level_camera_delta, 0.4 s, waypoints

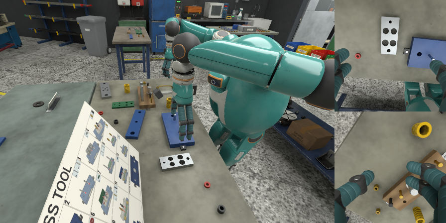R 31 384 938, 0 100 0, -56 0 -83, 45, tips 0 -32 146, 12 31 147, -12 30 146. L 50 347 440, 0 100 1, -24 -1 97, 114, tips 0 67 146, 12 -65 147, -12 -65 147. Base. Camera 553, 2 57 82, 100 -3 0

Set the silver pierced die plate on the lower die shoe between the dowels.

R500500500500500500501t500500500i500500500m500500500 L500594500500500500474t500489500i500517500m500517500 B500500500
